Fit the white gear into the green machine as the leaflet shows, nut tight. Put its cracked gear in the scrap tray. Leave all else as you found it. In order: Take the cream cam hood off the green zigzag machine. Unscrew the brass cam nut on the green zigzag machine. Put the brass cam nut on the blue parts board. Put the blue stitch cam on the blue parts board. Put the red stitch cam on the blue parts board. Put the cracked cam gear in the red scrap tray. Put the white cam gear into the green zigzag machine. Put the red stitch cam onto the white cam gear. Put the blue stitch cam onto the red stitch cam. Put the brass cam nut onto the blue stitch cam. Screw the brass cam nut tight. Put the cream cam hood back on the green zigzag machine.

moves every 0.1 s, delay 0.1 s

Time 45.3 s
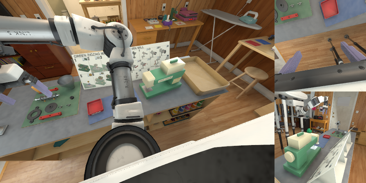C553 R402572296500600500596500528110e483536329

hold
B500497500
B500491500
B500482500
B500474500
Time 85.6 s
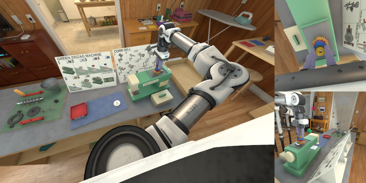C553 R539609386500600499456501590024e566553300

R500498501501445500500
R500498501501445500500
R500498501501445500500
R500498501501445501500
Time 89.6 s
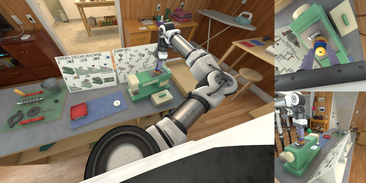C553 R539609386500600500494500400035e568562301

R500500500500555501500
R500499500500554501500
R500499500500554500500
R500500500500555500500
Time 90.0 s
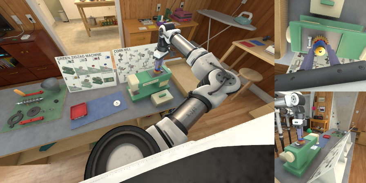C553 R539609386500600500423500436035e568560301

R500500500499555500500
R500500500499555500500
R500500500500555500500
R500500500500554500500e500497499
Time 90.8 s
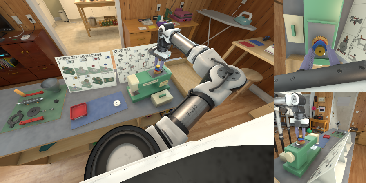C553 R539609386500600500442500582035e567555300

R500500500500554501500
R500500500500555501500
R500500500499551500500
R500500500499532500500
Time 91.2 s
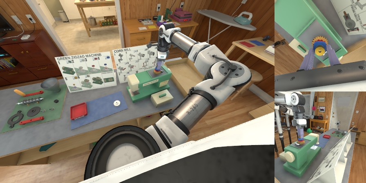C553 R539609386500600500521500598035e566551299

hold
hold
R500500500500500500500
hold
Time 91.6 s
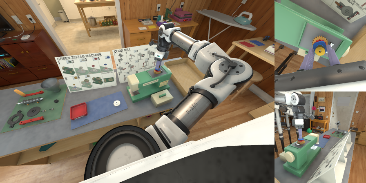C553 R539609386500600500547500588035e565550300

hold
R500500500500500500465
hold
hold
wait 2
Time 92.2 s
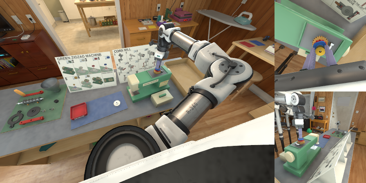C553 R539609386500600499548501588025e565550300

hold
R500500500500496500500
R500499500501477500500
R500499500501457500500
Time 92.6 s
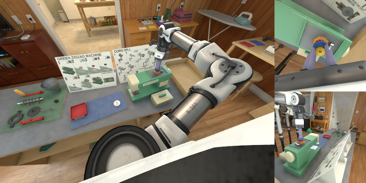C553 R539609386500600500542500591025e565550300

R500498500500447500500
R500498500501445500500
R500498501501445500500
R500498501501446500500
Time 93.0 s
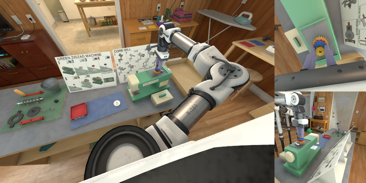C553 R539609386500600499465500594025e566553300

R500498501501446500500
R500498501501445500500
R500498501501445500500
R500498501501445500500
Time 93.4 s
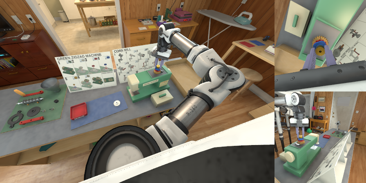C553 R539609386500600499408501538024e567556300

R500498501501445500500
R500498501501445500500
R500498501501446501500
R500498501501446501500
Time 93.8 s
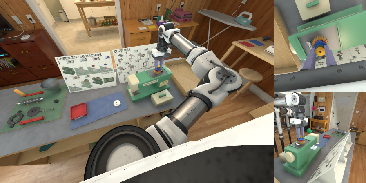C553 R539609386501600499409500458024e567559301

R500498501501445501500
R500498501501445501500
R500498501501445500500
R500498501501445500500
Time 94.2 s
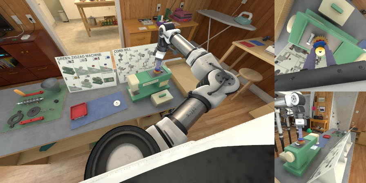C553 R539609386500600500469500405024e568561301

R500498500501445500500
R500498500501445500500
R500498500501446500500
R500498500501446500500
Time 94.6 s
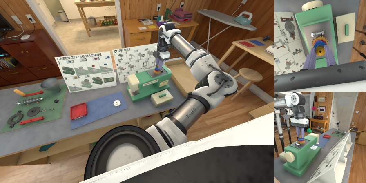C553 R539609386500600500549500413024e568563301

R500498500500445500500
R500498500500445500500
R500498500501445500500
R500498500501449500500
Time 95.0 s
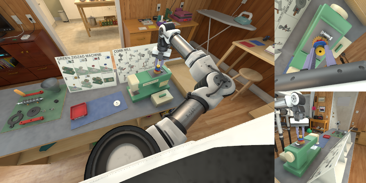C553 R539608386500600500597500476024e568564302

R500500500500468500500
hold
hold
R500500499500500500500
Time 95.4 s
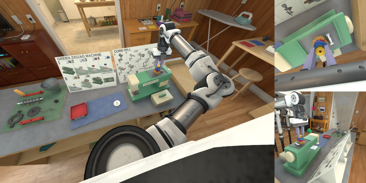C553 R539608386500600500599500515024e568565302

R500499500
R500494500
R498488499
R491488493500501500500e500499500
R481491487500503500500e502499497
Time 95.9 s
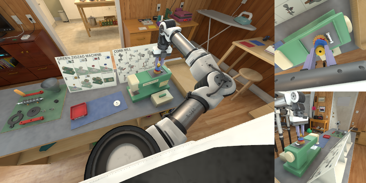C553 R538605386500600500599500514024e568564302

R469494479500505500500e503489493
R459496473500506500500e503481490
R455500469499506500500e502487493
R454504468499506500500e500494498
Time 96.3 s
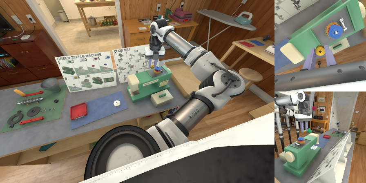C553 R524602376500600501600499507024e569560299

R454507468499506501500
R454508468499507501500
R454510469500507501500
R454513470500506500500
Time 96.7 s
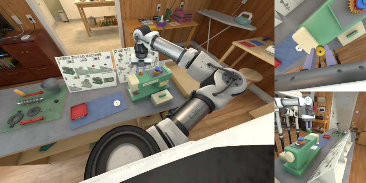C553 R504605362500600500600500497024e568558299

R455517470499506500500
R456519470499507501500
R458522471500507501500
R459525472500506501500
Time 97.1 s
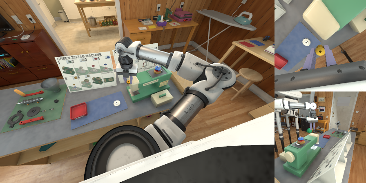C553 R484613349500600500599500487024e564558304

R461529474500506500500
R463533475500506500500
R466538477500506501500
R470542480500506501500
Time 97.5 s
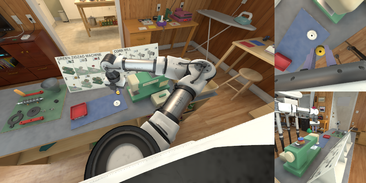C553 R468627338500600500598500478024e556560314

R475546483500507500500
R480549486500507500500
R486551491500506501500
R490551494500506501500
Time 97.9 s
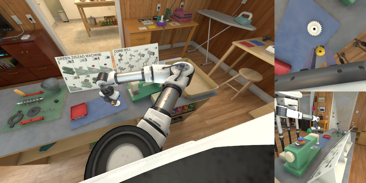C553 R458647331500600500595500469024e547569323

R495545496500505500500
R498536499
R500523500
R500513500
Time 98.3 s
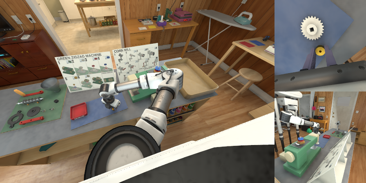C553 R456666329500600500593500463024e542580326

R500506500
hold
hold
R500502501500501500532
R500501501
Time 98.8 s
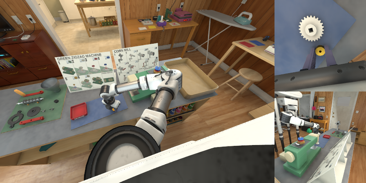C553 R456667329500600500593500463024e542581326

R500501501500500500500
Re501504499
R500500500
R500498500
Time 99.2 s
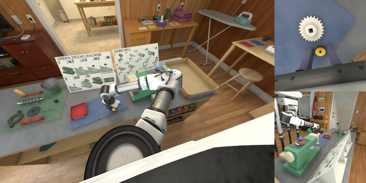C553 R456667329500600500593500463046e542582326

R500492500
R500484500
R502470501
R504457502
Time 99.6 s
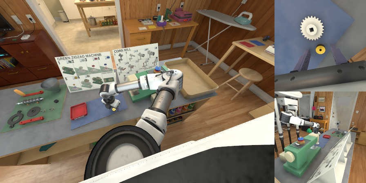C553 R456664329500600500593500463056e543580326

R507451504
R511450507
R517451511e519476484
R522454515
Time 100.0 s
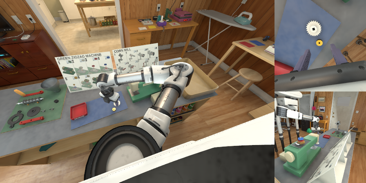C553 R459644331500600500593500463056e547568322

R526458518
R530461521
R534465523
R536469524
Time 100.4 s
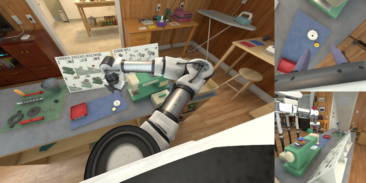C553 R470625339500600500593500463056e556559313

R538473526
R540476527
R541480528500500500500
R541483528
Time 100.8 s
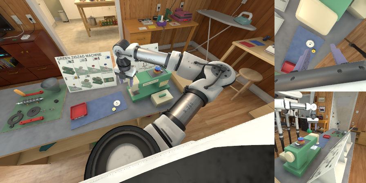C553 R486612350500600500593500463056e564556304

R542486529
R543487530
R544490530
R543492530
